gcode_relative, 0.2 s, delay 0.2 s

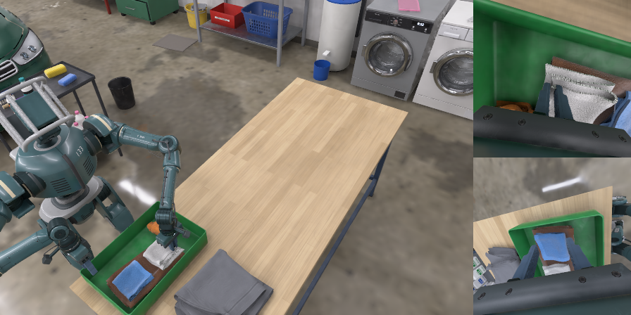R 408 -196 202, 26 0 -96, -96 0 -26, 51. L 510 101 49, 0 -2 -100, 3 -100 2, 10. Base. Camera 1258 -352 1350, -45 56 -69, 80 60 -4

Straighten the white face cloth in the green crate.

T2 G91 G1 X0.7 Y1.1 Z3.6 A0.0 B0.0 C0.0 S4.7
